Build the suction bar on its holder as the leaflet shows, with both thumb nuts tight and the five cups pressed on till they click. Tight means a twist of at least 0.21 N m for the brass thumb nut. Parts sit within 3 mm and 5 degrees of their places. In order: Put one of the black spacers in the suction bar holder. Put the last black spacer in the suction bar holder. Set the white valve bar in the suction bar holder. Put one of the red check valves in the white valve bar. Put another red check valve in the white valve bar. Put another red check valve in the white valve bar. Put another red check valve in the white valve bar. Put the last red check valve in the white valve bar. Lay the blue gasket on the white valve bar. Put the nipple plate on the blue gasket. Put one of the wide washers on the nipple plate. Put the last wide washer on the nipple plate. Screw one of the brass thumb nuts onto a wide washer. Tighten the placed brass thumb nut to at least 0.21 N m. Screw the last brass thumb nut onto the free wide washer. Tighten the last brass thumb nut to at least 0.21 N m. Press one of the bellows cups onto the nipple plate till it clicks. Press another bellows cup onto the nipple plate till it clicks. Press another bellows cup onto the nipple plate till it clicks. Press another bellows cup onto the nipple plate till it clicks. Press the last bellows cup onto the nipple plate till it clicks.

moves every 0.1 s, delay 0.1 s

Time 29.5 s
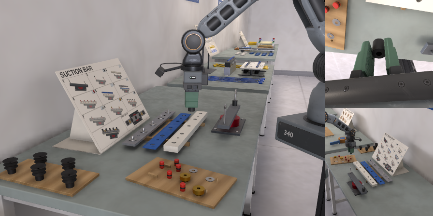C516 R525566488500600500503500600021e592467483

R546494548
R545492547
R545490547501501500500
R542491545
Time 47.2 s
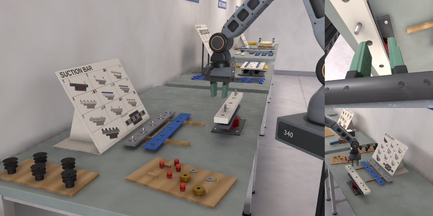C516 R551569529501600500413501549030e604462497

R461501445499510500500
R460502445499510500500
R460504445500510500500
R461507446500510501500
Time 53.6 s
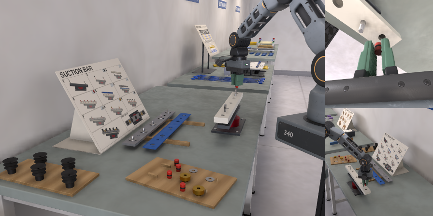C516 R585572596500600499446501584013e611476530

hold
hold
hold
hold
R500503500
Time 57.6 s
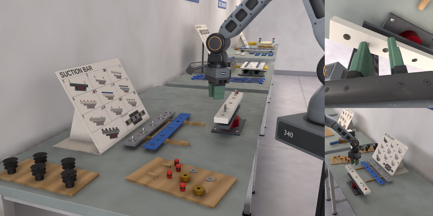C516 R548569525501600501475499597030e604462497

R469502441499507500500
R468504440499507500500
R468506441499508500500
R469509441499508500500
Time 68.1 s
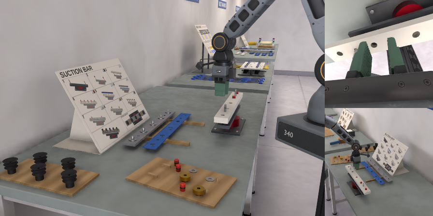C516 R555569538501600500548499588030e605463500

R468501445499516501500
R468501446499516501500
R469504446499516500500
R468507446500516500500
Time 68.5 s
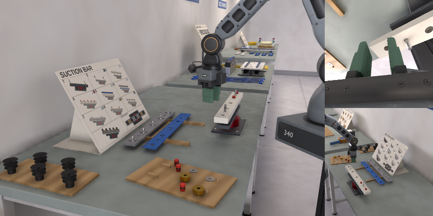C516 R541570515501600501568499573030e600463492

R469511447500516500500
R469514447499516501500
R470518448499516501500
R470522450500516501500
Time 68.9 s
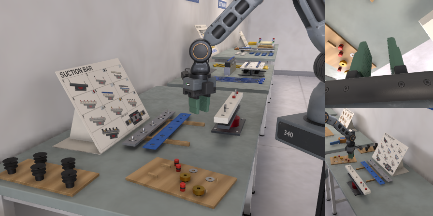C516 R528574491501600501584499555030e591467485

R471526451500516500500
R472529452499515500500
R475531457499514501500
R479531465500512501500
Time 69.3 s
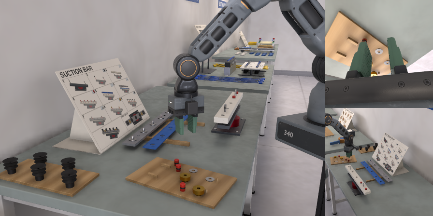C516 R516584470502600501594498534030e578477476

R487527478500507501500
R494522491
R498513499
hold
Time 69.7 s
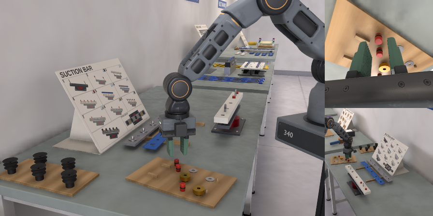C516 R510597460501600501597499523030e570487470

hold
R500500500
hold
hold
R500506500
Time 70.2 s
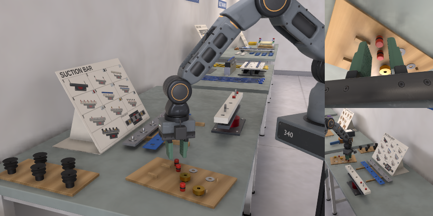C516 R510597460501600501597499523030e570487470

R501511500
R501511500
R500508500
R500505500
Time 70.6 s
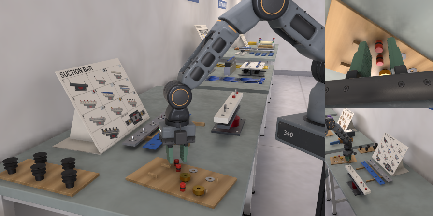C516 R510601460501600501597499523030e568489470

hold
hold
R500500500500500500471
hold
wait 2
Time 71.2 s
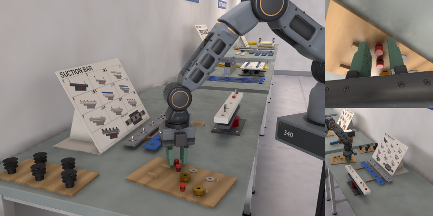C516 R510602460501600501597499523030e568490470

hold
hold
hold
hold
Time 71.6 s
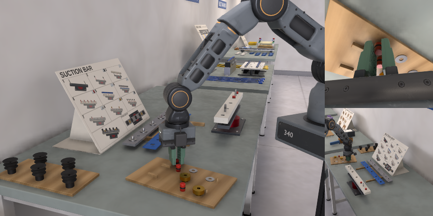C516 R510602460501600501597499523013e568490470

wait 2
R500487501
R502473503
R509464514
R516462526
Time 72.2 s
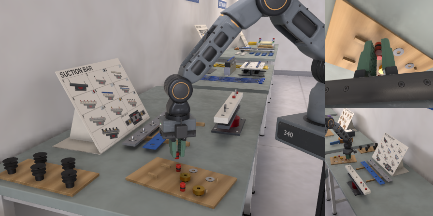C516 R511594461500600501597500523013e570486470

R520464534500499500500
R523467537
R525470539500499499500
R525473541500499499500
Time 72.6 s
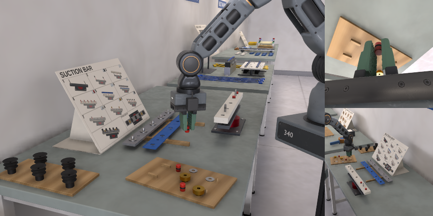C516 R520579476500600500597500524013e582473478

R526477543500499499500
R527480544
R528485545500499499500
R528489546
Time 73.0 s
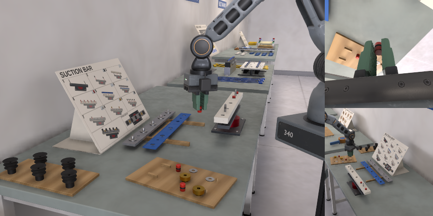C516 R531569495500600500597500526013e595465485

R529494547501499500500
R530498548501498500500
R530500548
R529501548
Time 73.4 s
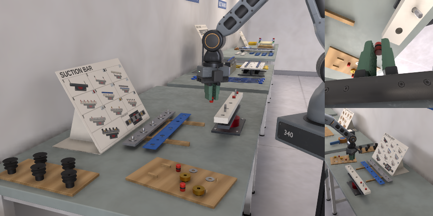C516 R544567515500600499596500528013e604461491

R529502548
R529503547501499499500
R529503547
R529503547500499500500
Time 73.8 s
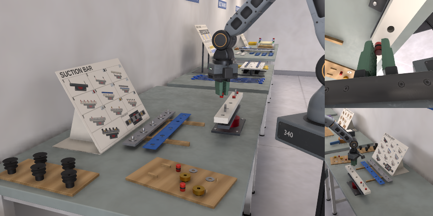C516 R558567537501600500596499529013e608461499

R529506546500499500500
R526511542
R517516528501499499500
R508519514
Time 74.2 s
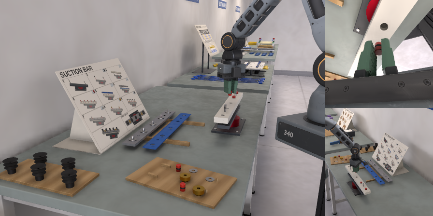C516 R569572554501600499595500530013e609464507

R502513504
hold
R500500500
hold
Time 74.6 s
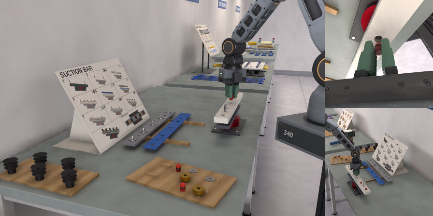C516 R569575555501600500595499530013e608465509

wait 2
R500501500
R500503500
R500504500
R500505500
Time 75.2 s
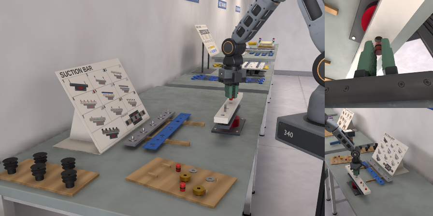C516 R569575555501600500595499530013e607465509

R500506500
R500506501
R500505500
R500505500
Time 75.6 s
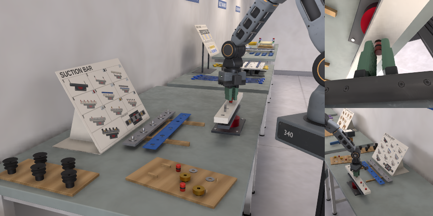C516 R569578555501600500595499530013e606466510

R500506500
R500506500
R500505500
hold
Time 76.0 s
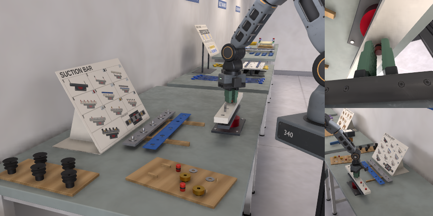C516 R569581555501600500595499530013e605467512

hold
R500501500500500500515
R500501500500500500511
hold
hold
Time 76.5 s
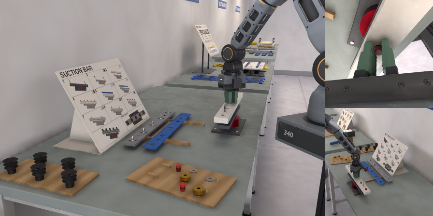C516 R569581555501600500595499530018e605467512

hold
hold
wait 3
R500488500
R499476498500500500506
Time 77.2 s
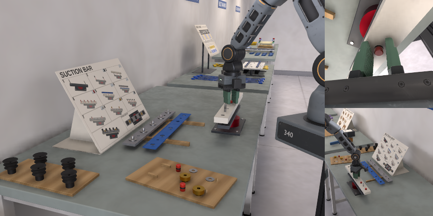C516 R569581555501600500595499530024e605467512

R493472487
R485476474
R478486463
R475495456
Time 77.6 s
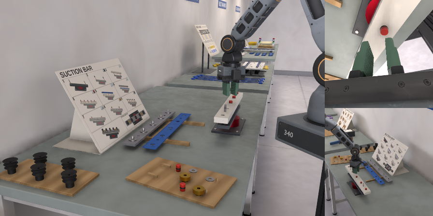C516 R566571550501600500595499530026e609463504

R474500454
R474501452
R474501452
R473501453
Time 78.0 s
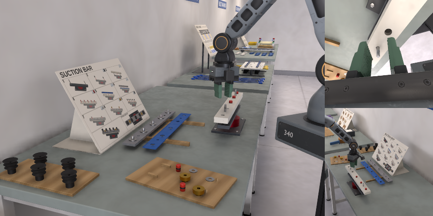C516 R555569530501600501595499530030e607461496

R473500453
R473500452
R473501452
R473502453
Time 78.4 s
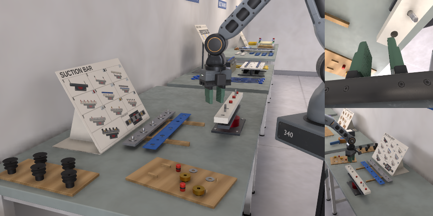C516 R544569510501600501595499530030e603462490

R473504453
R474507453
R474511453
R474514454
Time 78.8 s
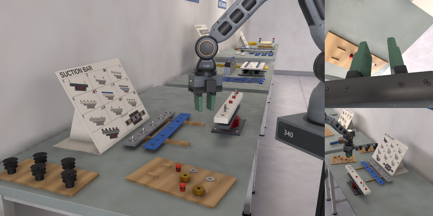C516 R532571489501600501595499530030e595465484

R474518455
R475521456
R476525458
R477528459
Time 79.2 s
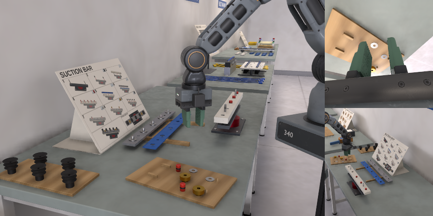C516 R522578470501600501595498530030e584472476

R478530462
R481531467
R488529479
R494523491
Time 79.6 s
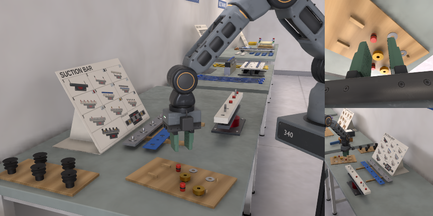C516 R512592452501600501595498530030e572485466

R498513498
hold
hold
hold
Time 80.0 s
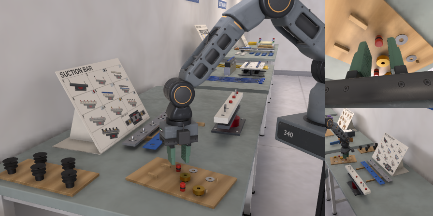C516 R511597451501600500595499530030e570487466

R500506500
R500511500
R500511500
R500509501
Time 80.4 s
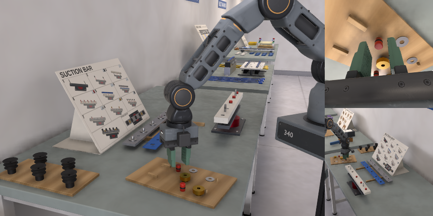C516 R511599451501600500595499530030e569489465

R500505501
hold
hold
R500500500500500501470
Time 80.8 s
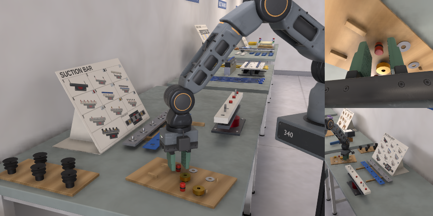C516 R511602452501600500595499530030e568490465

hold
R500500499500500500500
hold
hold
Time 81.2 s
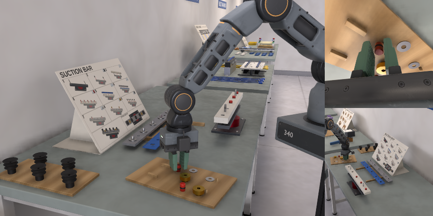C516 R511602451500600500595500530014e568490465

hold
hold
hold
R500487501
R502473504
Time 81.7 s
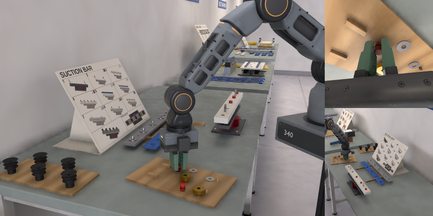C516 R511601451501600500595499530013e568490465

R508464513
R514462523
R518462531
R522465535
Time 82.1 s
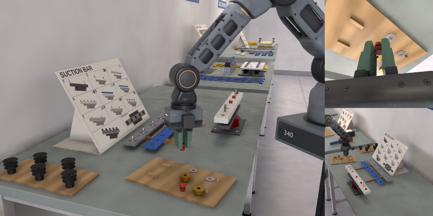C516 R515586458500600500595500530013e576480469

R523469538
R524471540
R525476542
R526480544
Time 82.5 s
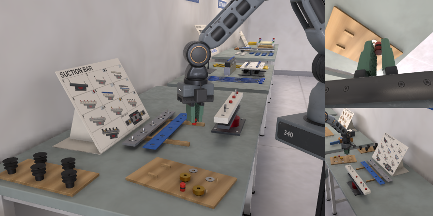C516 R525572475500600500595500530013e589468478

R528486545
R528491546
R528496547
R528500547
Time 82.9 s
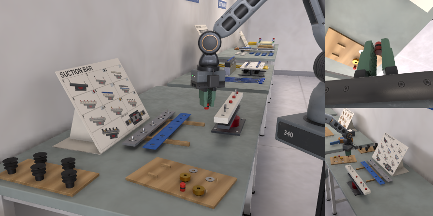C516 R537567494500600500595500530013e600462485

R529502547
R529502547
R528502547
R528503548
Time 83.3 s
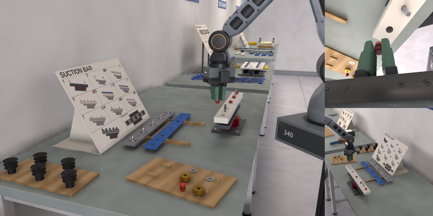C516 R549567514500600499595500530013e607460490

R527507545501501499500
R525512540
R516517527
R507518513
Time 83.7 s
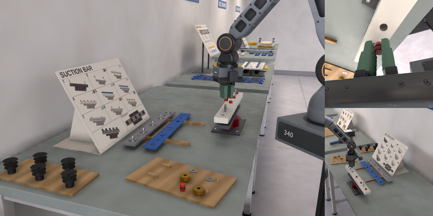C516 R560571532500600500596500529013e609460496

R502512504
R501505501500500500500
hold
hold
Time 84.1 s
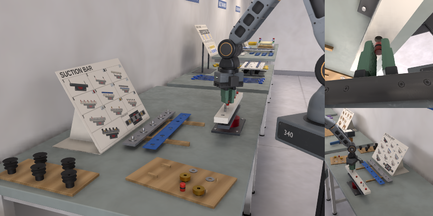C516 R561575534501600500596499529013e607462499

hold
R500501500
R499503500
R499505500
R500506500
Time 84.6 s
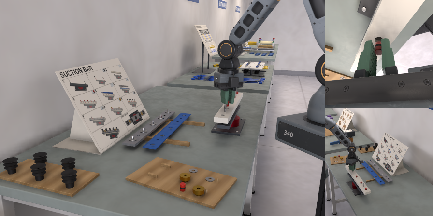C516 R561576534501600500596499529013e606462500

R500506500
R500505500
R500505500
R500506500
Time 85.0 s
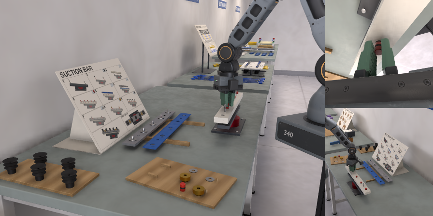C516 R561579534501600500596499529013e604463501

R500506500
R500505500
R500503500
hold
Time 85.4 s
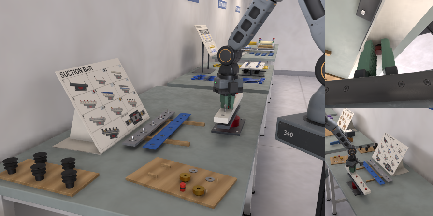C516 R561581534501600500596499529013e603464502

hold
R500500500500500500514
R500500500500500500511
hold
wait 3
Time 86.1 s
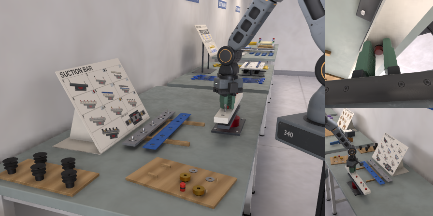C516 R561581534501600500596499529024e603464502

hold
hold
R500488500
R499476498500499500506
R495473486500497500500
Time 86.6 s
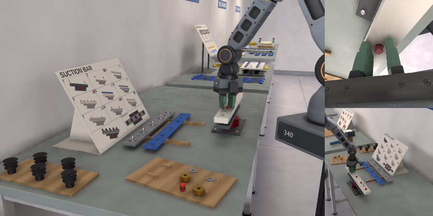C516 R561579534501600500596499529024e604463501

R488477473500495500500
R482487461500493500500
R480496454500491500500
R478500450499491500500
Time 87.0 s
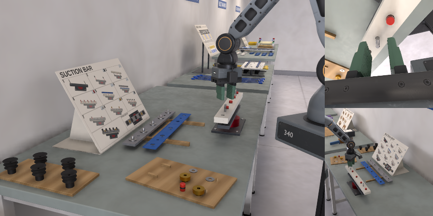C516 R556569523500600500593499536030e609460493

R478501451499491500500
R478501451500491500500
R478501450500491500500
R477501449499490500500
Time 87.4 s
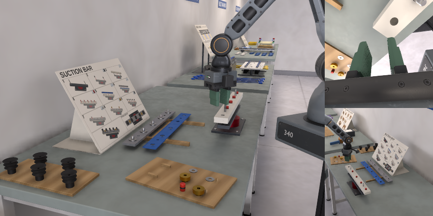C516 R547569502501600501588499548030e606460487

R477501450499489500500
R477501450499490500500
R478502451499490500500
R478504451499490501500
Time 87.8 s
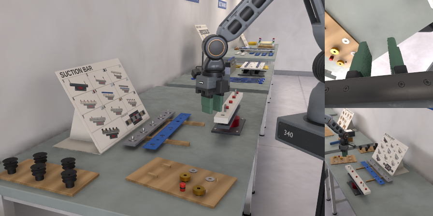C516 R536570478501600501578499562030e598463479

R478507451499490501500
R478511451500490500500
R478514451500490500500
R478518453499490500500
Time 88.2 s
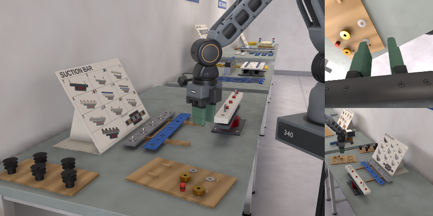C516 R528572459501600501569499572030e591467472

R479522454499490500500
R480526455499490500500
R480528457499490501500
R482530460500491501500
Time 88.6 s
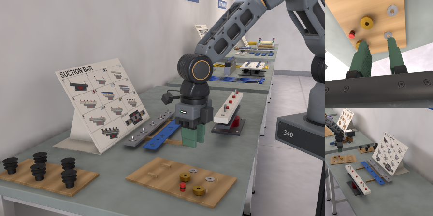C516 R519581440501600501558499581030e581477462

R484531466500492501500
R490528478499495500500
R495523491499498500500
R498514498
